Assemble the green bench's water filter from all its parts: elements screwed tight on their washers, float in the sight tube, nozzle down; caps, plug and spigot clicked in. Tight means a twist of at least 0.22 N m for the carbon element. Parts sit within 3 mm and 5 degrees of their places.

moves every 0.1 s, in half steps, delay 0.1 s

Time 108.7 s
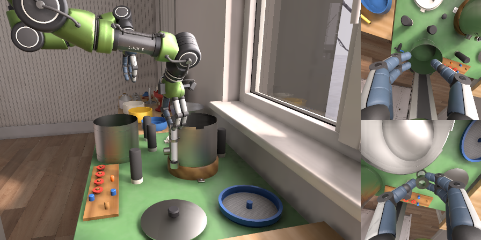C517 R495564449503600499560498420015t500484645i512517646m488516646e426483406 L453536515500600500543500410040t500529645i512472646m488472646e366497500

R498520499
hold
hold
hold
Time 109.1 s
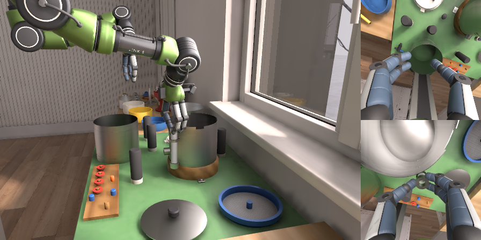C517 R495567449502600499560498420015t500484645i512517646m488516646e428482407 L453536515500600500543500410040t500529645i512472646m488472646e366497500

hold
R498504499t500514495i500487495m500488496 L515508505500490500500t500496500i500504500m500504500
R498508499t500505499i500495499m500496499 L534518512500476500500t500495500
R498508499t500499500i500501500m500501500 L560532523500460500500t500495500i500504500m500504500
R499500497t500498500i500502500m500502500 L577542529500448500500t500499500i500501500m500501500
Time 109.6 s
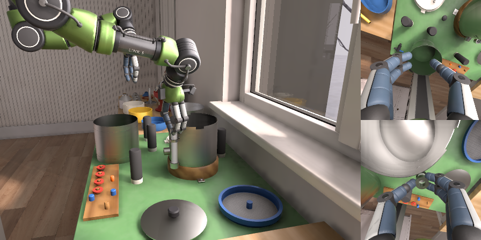C517 R495568449503600499560498420016t500483645i512517646m488516646e428482407 L455537516500600500547500412034t500526645i512475646m488475646e367497501

R499476496500504500500t500497500i500503500m500503500 L590550534500440500500t500494498i500504499m500504499
R500454487500510500500t500497500i500503500m500503500 L596552536501436498500t500498500i500503500m500503500
R506444466500528500500i500503500m500503500 L599554537501434498500t500495498i500504499m500504499
R507448443501548503500t500498500 L599554537501432496500t500501501i500501501m500501501
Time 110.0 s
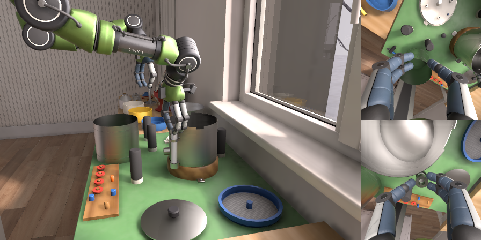C517 R496565448503600499558498419023t500480645i512520647m488520646e427483406 L468545521499600499571501430026t500521644i512478646m488478646e375496503

R514456424501564503500t500498500 L599554537503432499500t500496500i500502500m500502500
R516460417502570501500t500498500m500501500 L599554537503432499500t500502501i500499501m500499501
R518462413502572501500t500498500m500501500 L599554537503432499500
R515464414502572501500 L599554537501434496500i500499500m500499500
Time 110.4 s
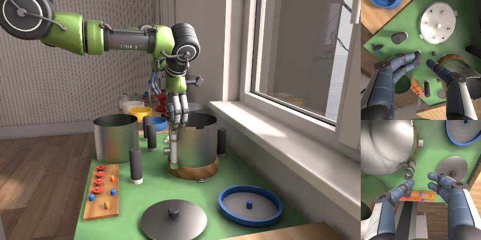C517 R498558438501600499532498405027t500478645i512522647m488522646e420487400 L484554527498600499592501461023t500519645i512480646m488480646e387492507

R515466421502570501500 L594550535501436496500
R512468428502564501500 L586546532501442496500
R509474444502550501500 L569536526503454497500
R506480458502536501500 L551526518503466497500
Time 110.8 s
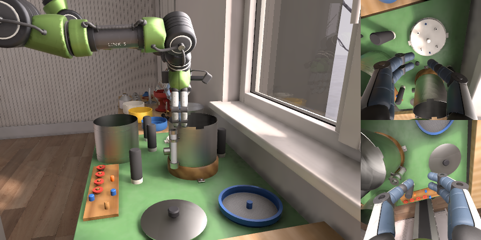C517 R501552425501600500493500400029t500476645i512522647m488522646e414491394 L500563533499600499600501496026t500522645i512479646m488479646e402486510

R504488476500520500500 L528514510501480498500
L513504505501490498500
hold
hold
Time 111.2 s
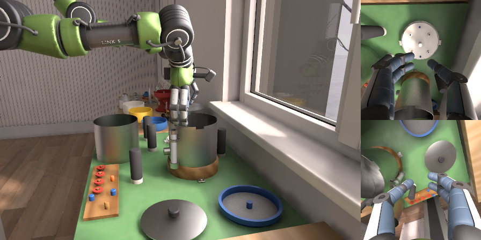C517 R502550420500600500477500403029t500476645i512522647m488522646e411492392 L507566536500600500599500511026t500522645i512479646m488479646e411480512

hold
R498500499 L496500499
R498506499e504506499 L496506499e506504502
R498520499e504520499 L496520499e506518502
R498538499e504536501 L498538499e506534502
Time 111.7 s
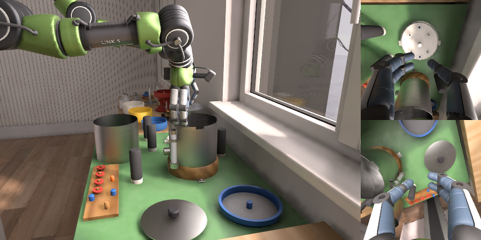C517 R502550420500600500477500403029t500476645i512522647m488522646e412492393 L507567536500600500599500511026t500522645i512479646m488479646e411480512

R498556499e504548501 L498554499e510544501
R498564499e504554499 L498562499e512546502
R498564499e504554499 L498562499e512548502
R498558499e504554501 L498558499e508548503
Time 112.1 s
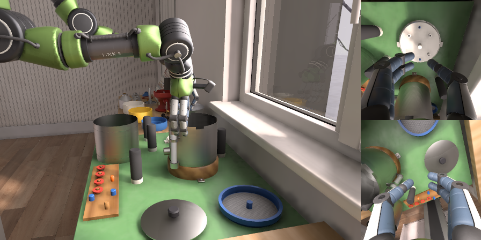C517 R502559420500600500477500403029t500476645i512522647m488522646e412501393 L507576536500600500599500511026t500522645i512479646m488479646e412489512

R496552499e504554501 L498552499e506550502
R496552499e504554501 L498552499e506552502
R498554499e504554501 L498552499e506552502
R498554499e504554501 L498552499e504552501
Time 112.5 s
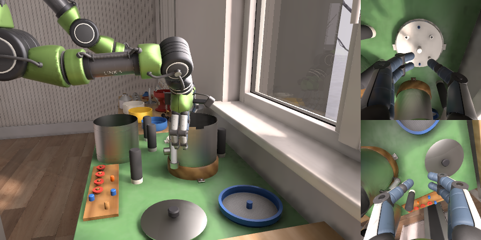C517 R502567420500600500477500403029t500476645i512522647m488522646e411507392 L507584536500600500599500511026t500522645i512479646m488479646e412495512

R498550499e504554501 L498548499e504554501
R498540499e504554501 L498540499e498558499
R498524499e504538501 L496526499e498542499
hold
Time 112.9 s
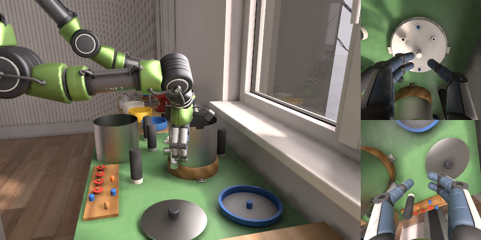C517 R502576420500600500477500403029t500476645i512522647m488522646e411516392 L507592536500600500599500511026t500522645i512479646m488479646e412504512

hold
hold
hold
hold
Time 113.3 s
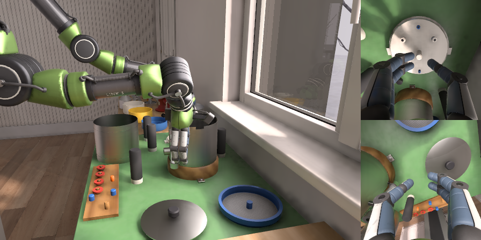C517 R502577420500600500477500403029t500476645i512522647m488522646e412519392 L507594536500600500599500511026t500522645i512479646m488479646e411508512

L497516501t500496500i500504500m500504500
L496532501500498500500
L496544501t500496500i500504500m500504500
L496542501t500496500i500504500m500504500
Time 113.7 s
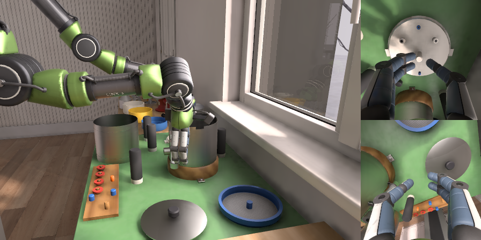C517 R502577420500600500477500403029t500476645i512522647m488522646e412519392 L507598536500600500599500512019t500518645i512482646m488482646e413506513

L496528499t500496500i500504500m500504500
L496514499t500496500i500504500m500504500
Lt500496500i500504500m500504500
Lt500496500i500504500m500505500
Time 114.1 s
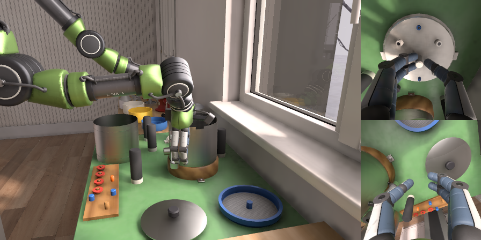C517 R502577420500600500477500403029t500476645i512522647m488522646e412519392 L507602536500600500599500512011t500514645i512486646m488486646e416504513

Lt500496500i500505500m500499500
Lt500499500i500501500m500501500
Lt500493496i500505497m500507497
Lt500487493i500510495m500512495
Lt500487493i500511495m500512495
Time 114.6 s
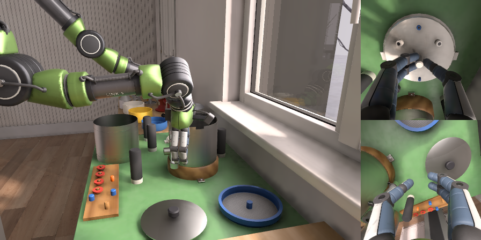C517 R502577420500600500477500403029t500476645i512522647m488522646e412519392 L507602536500600500599500512007t500512645i512488647m488487647e416504513

L498492499
L498470499t500488495i500508497
L498440499
L498404499t500486494i500510496m500513495
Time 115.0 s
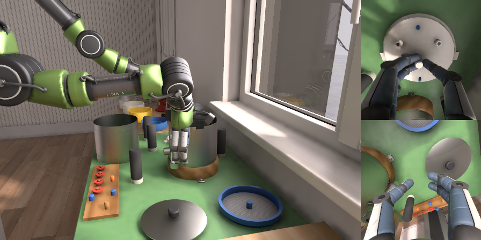C517 R502577420500600500477500403029t500476645i512522647m488522646e411519392 L507601536500600500599500512004t500510644i512490646m488488646e414506513

L496378499t500486493i500511495
L496360499t500485493i500512495m500515494
L498352495t500483492i500513494m500516493
R498500499 L499352485504504501500
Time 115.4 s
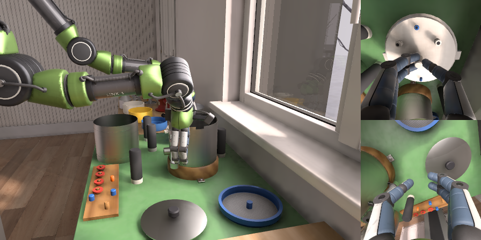C517 R502577420500600500477500403029t500476645i512522647m488522646e411519392 L507585536500600500599500512003t500510644i512490646m488488646e407510511

L502358471506512502500i500513494
L501374454504524501500m500517492
L502392439497538501500
L504416429496554501500
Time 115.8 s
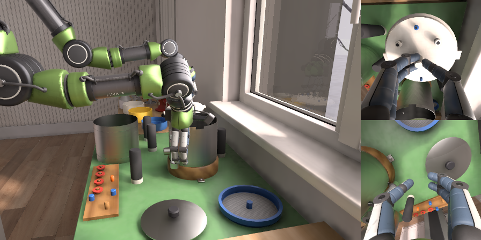C517 R502577420500600500477500403029t500476645i512522647m488522646e412519392 L507563532500600502600500507003t500509644i512490645m488488646e405512509

L504436423496568501500
L505452413497578501500
L506462403497582501500
L507468396498584499500
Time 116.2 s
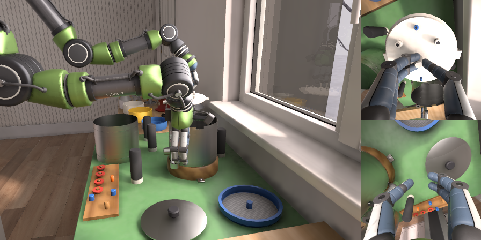C517 R502577420500600500477500403029t500476645i512522647m488522646e411519392 L507552521500600501597500474003t500509644i512490645m488489646e407511507

L507472390498584499500
L505472389498584499500
L505474387500582500500
L505474389500582500500
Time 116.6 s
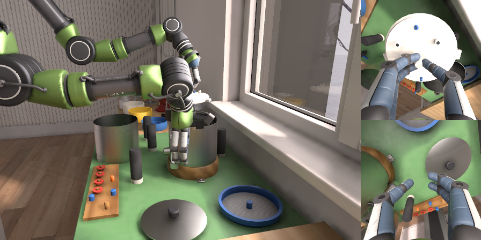C517 R502577420500600500477500403029t500476645i512522647m488522646e411519392 L509547502500600500571500429003t500509644i512490646m488489646e413508503

L505478394500582500500
L504498410497578501500
L501522430497570501500
L500542458497554501500
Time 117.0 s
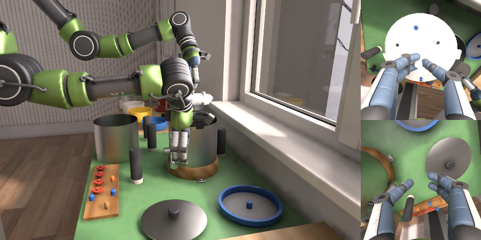C517 R502577420500600500477500403029t500476645i512522647m488522646e411519392 L510545485500600501533501406003t500509644i512490645m488489646e419503499

L499546478498538499500
L498534493500522500500
L496516499
hold
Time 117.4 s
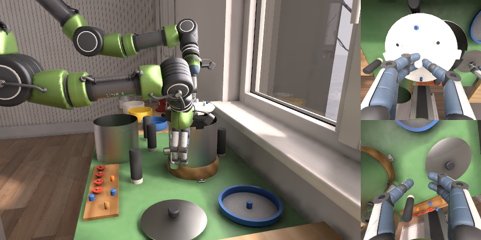C517 R502577420500600500477500403029t500476645i512522647m488522646e411519392 L511552481500600500513500401003t500509644i512490645m488489646e422501498

hold
hold
hold
L500498483
L502500465
